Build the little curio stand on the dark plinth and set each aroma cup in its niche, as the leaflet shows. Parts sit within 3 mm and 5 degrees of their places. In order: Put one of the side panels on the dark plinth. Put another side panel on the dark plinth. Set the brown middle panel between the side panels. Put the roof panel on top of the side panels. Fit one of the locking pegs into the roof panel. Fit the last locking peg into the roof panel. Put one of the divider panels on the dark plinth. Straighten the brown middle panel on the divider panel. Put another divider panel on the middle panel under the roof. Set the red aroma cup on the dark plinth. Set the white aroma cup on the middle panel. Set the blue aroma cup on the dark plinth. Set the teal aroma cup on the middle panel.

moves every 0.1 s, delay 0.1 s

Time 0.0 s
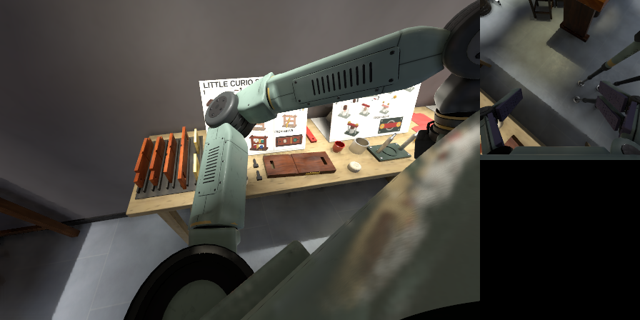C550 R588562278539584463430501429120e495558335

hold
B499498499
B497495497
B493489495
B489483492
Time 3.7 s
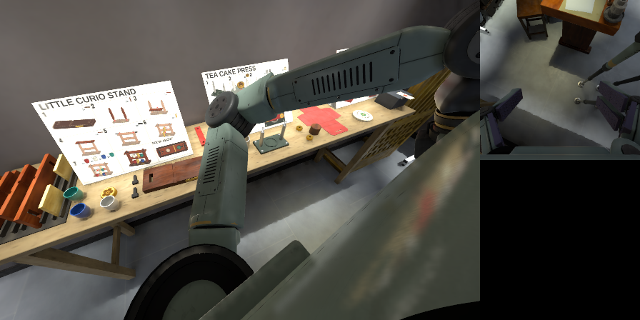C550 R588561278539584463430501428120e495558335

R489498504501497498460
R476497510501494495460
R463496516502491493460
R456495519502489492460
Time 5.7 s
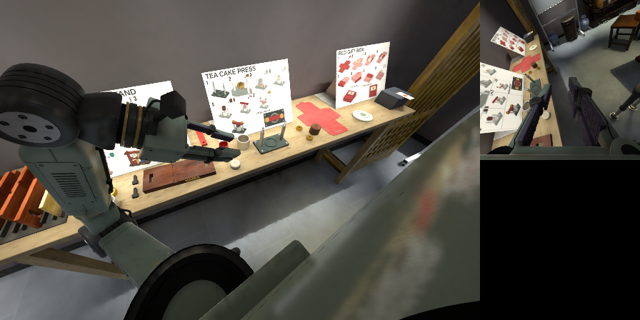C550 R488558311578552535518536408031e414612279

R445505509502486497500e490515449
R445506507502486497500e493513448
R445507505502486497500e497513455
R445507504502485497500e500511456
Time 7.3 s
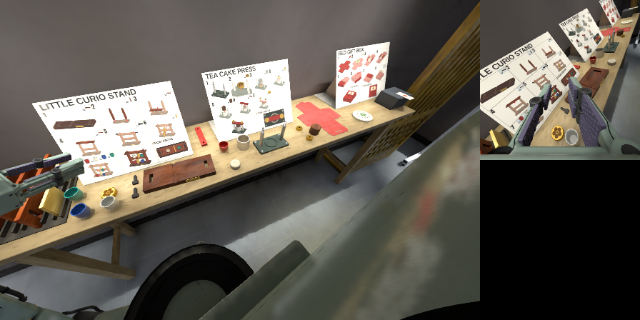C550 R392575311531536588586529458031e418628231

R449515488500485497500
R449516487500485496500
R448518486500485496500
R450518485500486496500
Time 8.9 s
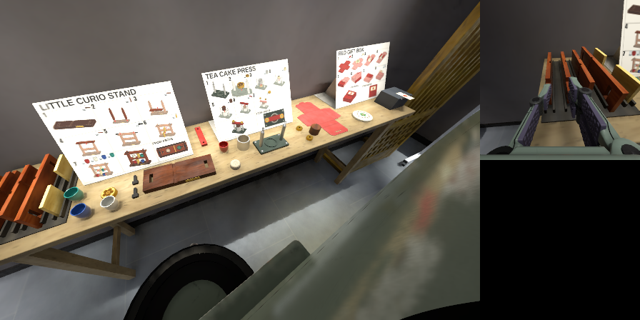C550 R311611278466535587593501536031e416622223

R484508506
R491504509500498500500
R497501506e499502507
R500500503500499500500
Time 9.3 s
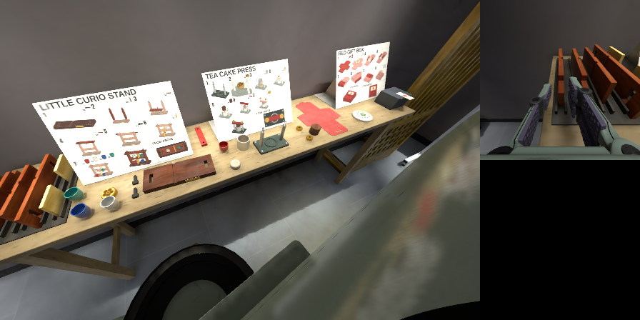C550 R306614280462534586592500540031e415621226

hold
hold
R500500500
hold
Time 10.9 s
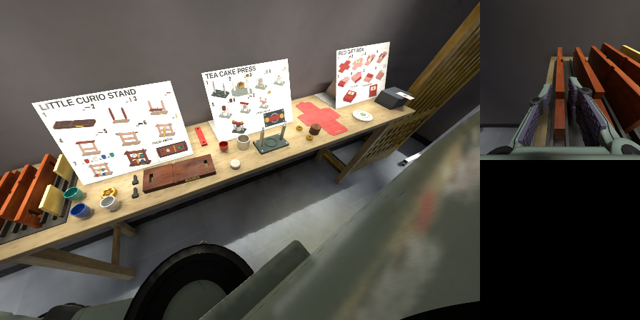C550 R300620296463535586592499540031e411617235

hold
hold
R500500500500500500470
hold
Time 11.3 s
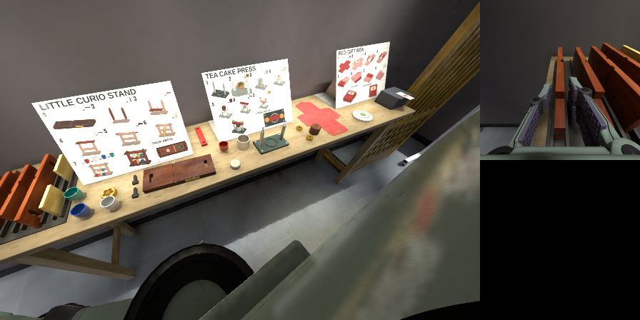C550 R300620296463535586592499540030e411617235

hold
hold
hold
hold
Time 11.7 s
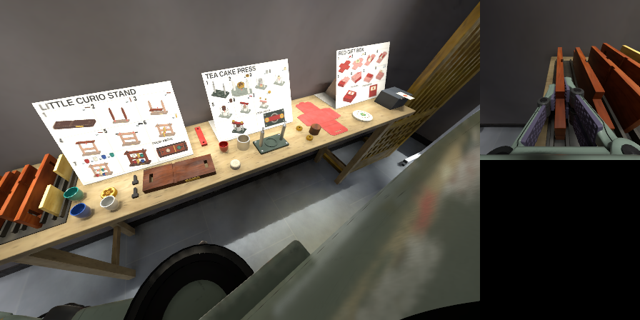C550 R300620296463535586592499540012e411617235

hold
hold
hold
hold
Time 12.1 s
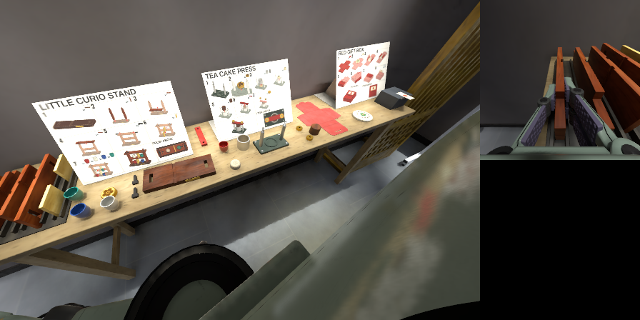C550 R300620296463535586592499540012e411617235

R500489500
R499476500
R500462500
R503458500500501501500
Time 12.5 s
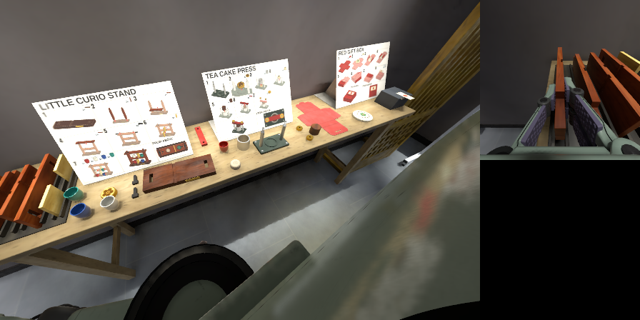C550 R300611296463535586592499540012e409614234

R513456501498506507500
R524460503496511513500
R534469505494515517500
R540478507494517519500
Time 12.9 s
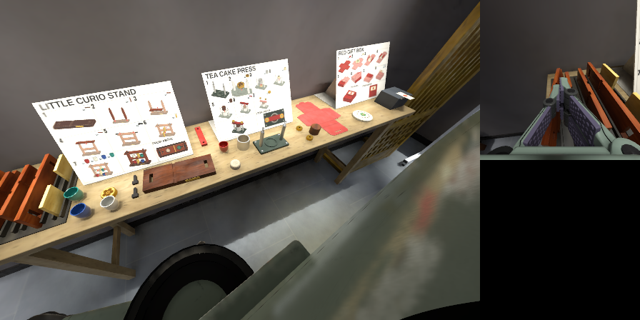C550 R309594297469535589595517527000e409612231

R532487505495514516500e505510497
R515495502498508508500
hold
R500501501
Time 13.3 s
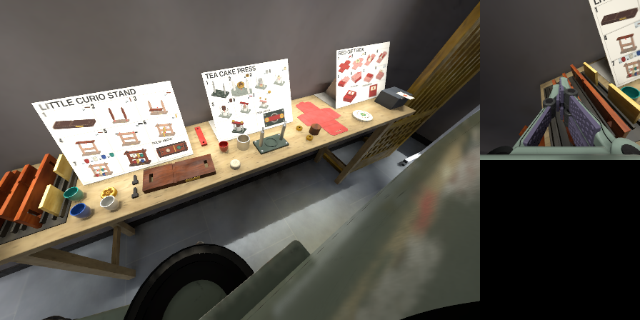C550 R317590298475534591594532514000e410614230

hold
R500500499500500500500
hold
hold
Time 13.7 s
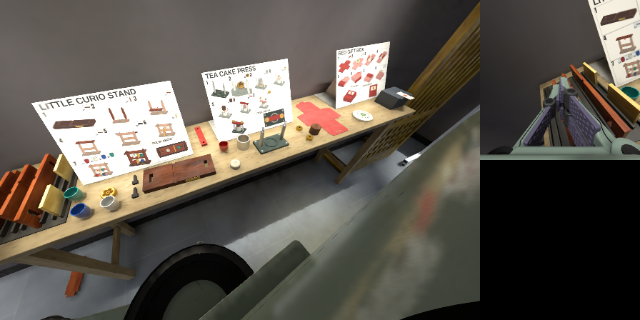C550 R317590298475534591594532513000e410614230

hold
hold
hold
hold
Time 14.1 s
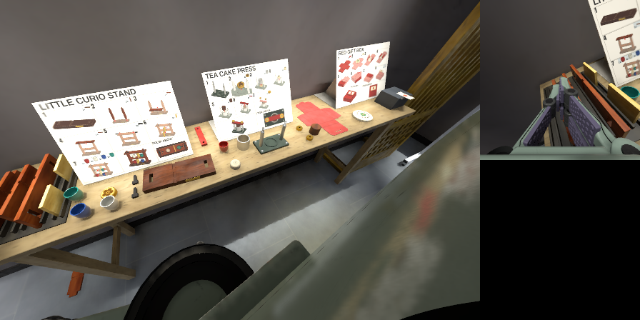C550 R317590298475534591594532513000e410614230

B500501500
B501503500
B501505500
B502508500
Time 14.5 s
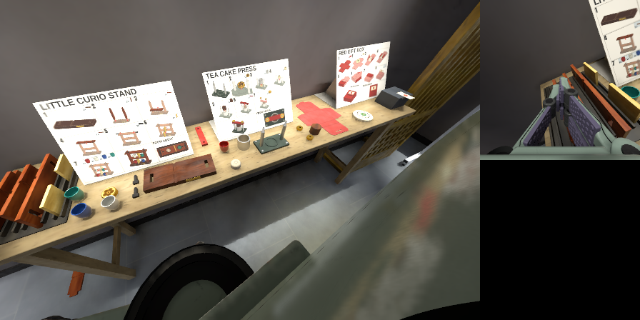C550 R317590298475534591594532513000e410614230

B503511500
B504514500
B504517500
B504520500
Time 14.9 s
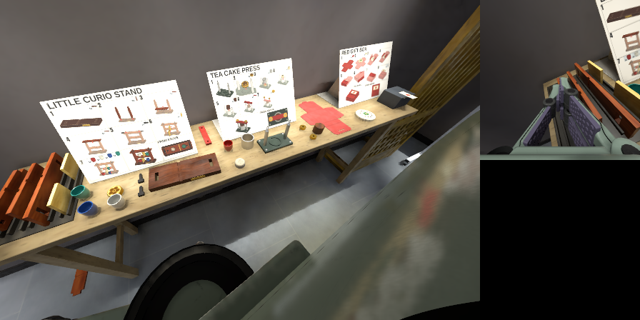C550 R317590298475534591594532513000e410614229

B505522500
B506524500
B507526500
B507528501
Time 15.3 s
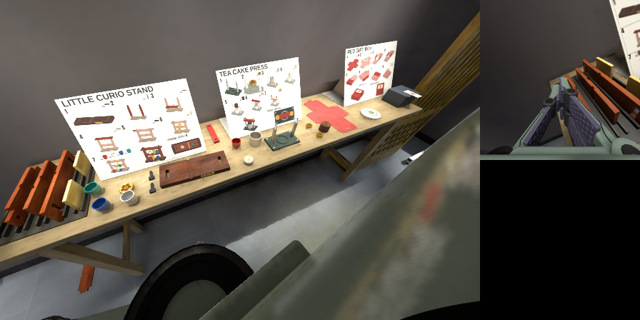C550 R318590298475534591594532513000e410614230

B507530501
B508532500
B509535500
B509536500
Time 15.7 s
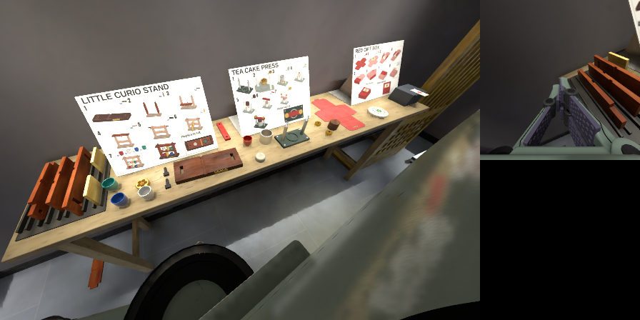C550 R317590298475534591594532513000e410614230

B509538500
B509539500
B510540500
B510542501
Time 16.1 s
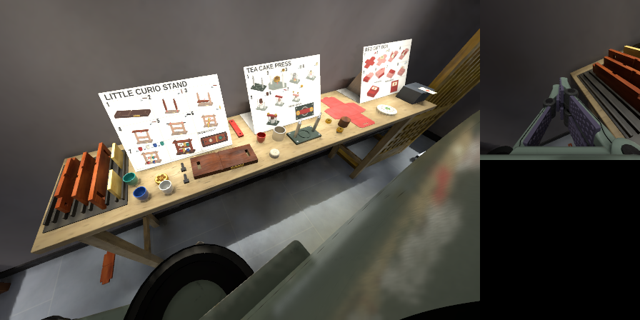C550 R317590298475534591594532513000e410614230

B511544501
B511545500
B511545500
R500500501 B511544500
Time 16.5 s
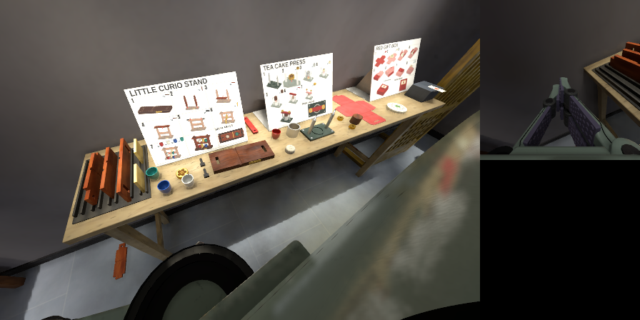C550 R318590298475534591594532513000e410614230

B511544500
B511545500
B511547501
B511546501
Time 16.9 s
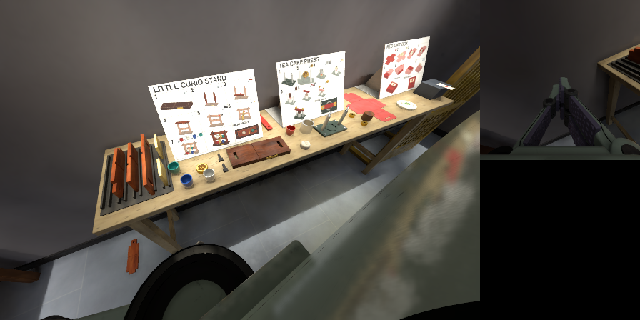C550 R317590299475534591594532513000e410614230

B511545500
B511545500
B511543500
B511543500
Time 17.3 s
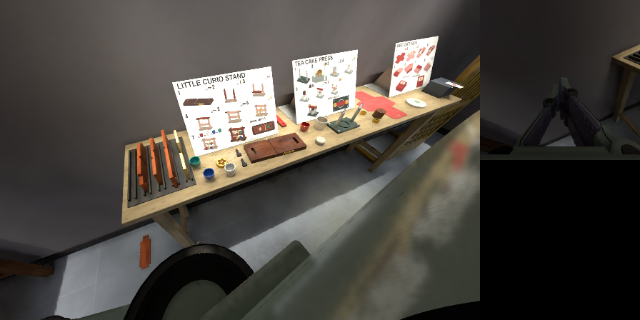C550 R317590299475534591594532513000e410614230

B510543500
B510542501
B510540501
B510539500
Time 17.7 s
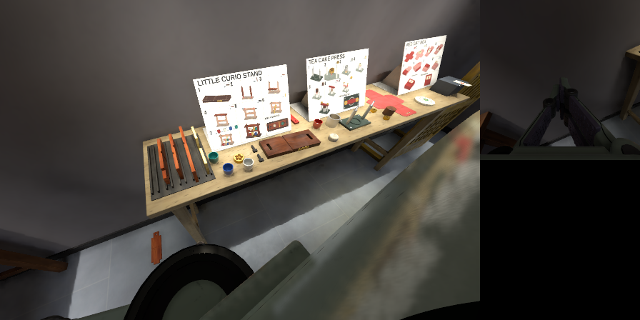C550 R317590298475534591594532513000e410614230

B509536500
B508535500
B508533500
B507530500
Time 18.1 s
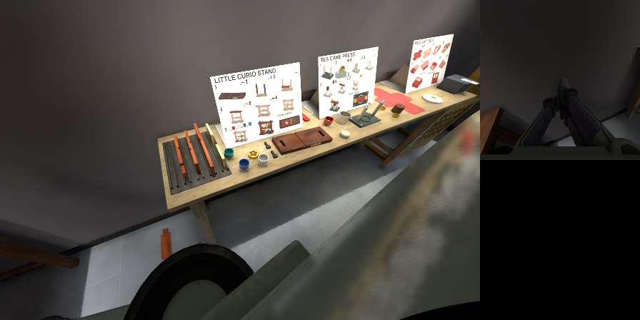C550 R318590299476534591594532513000e410614230

B507528500
B507527500
B506524500
B505522500
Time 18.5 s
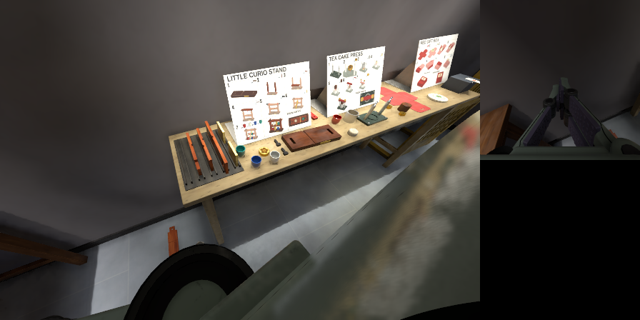C550 R318590298476534591594532513000e410614230

B504519500
B504516501
B504514501
B503511500
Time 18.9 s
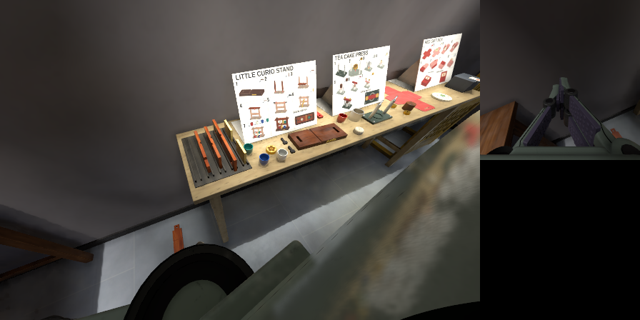C550 R317590298475534591594532513000e410614230

B502509500
B501506500
B501503500
hold
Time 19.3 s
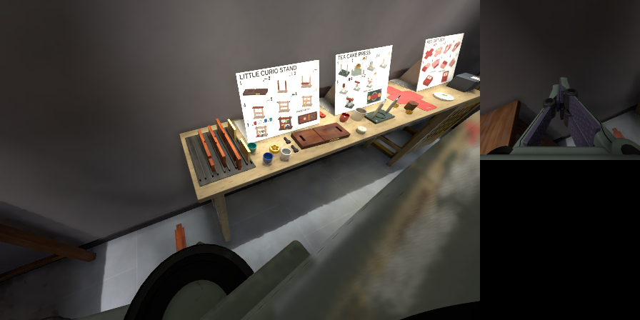C550 R317590299475534591594532513000e410614230

hold
hold
hold
R505510504496501497540
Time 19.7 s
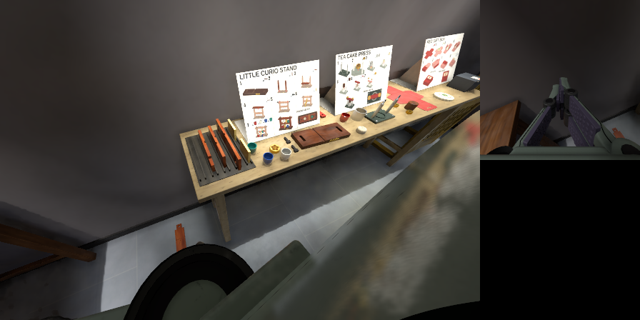C550 R317590299475534591594532513000e410614230

R511521510492502494540
R516532515488503491540
R520541518484503488540
R522543519482503487540
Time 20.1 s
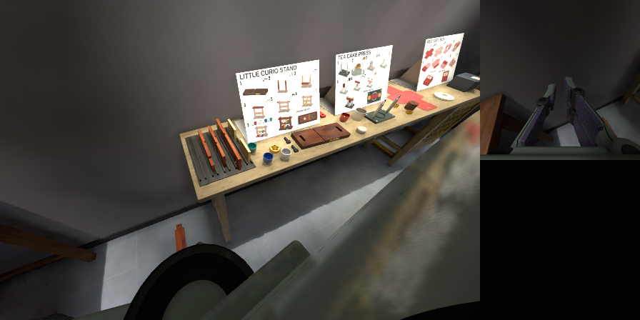C550 R324603304484552584598521505023e410614231

R523545520482503487540
R523545519482503488540
R523545518482502489540
R524545519483501490540
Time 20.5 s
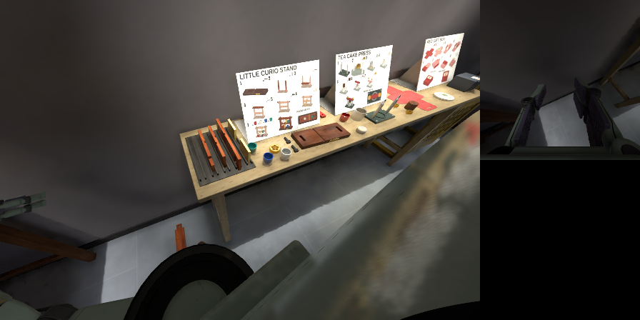C550 R334623313498574567600504498059e409614235

R524544518484500491540e502508517
R525544517484499492532
R525543516484498493500
R526545516485498494500
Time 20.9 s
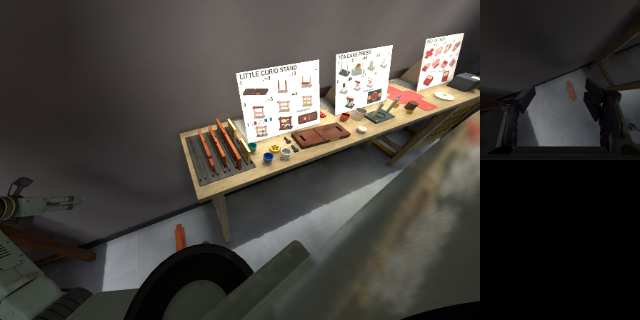C550 R345642320508588548600491500095e411618242

R525543515486498495500
R526544516486497496500
R525543515487496497500
R527544515488496498500
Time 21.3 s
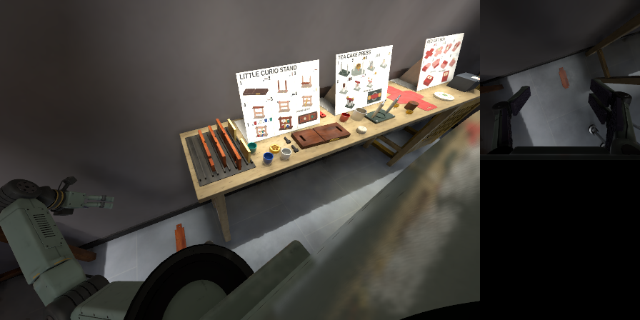C550 R356662327512595529599486508100e413623248

R526542514489495499500e512517514
R527542514490494500500e513518514
R528543513490494501500e514517513
R527543512491494502500e514517511
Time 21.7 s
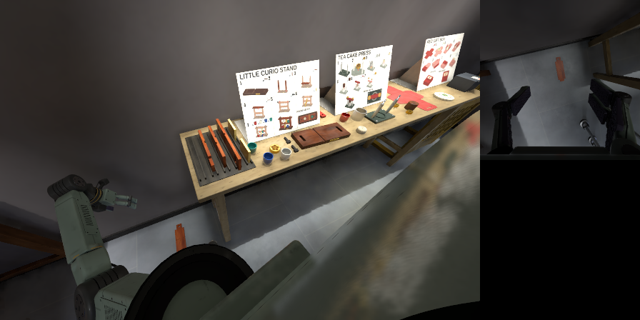C550 R368681333510598515598487518100e419630254

R529543512491494503500e515518511
R528542511492493504500
R526539511494493504500
R522533508496495504500
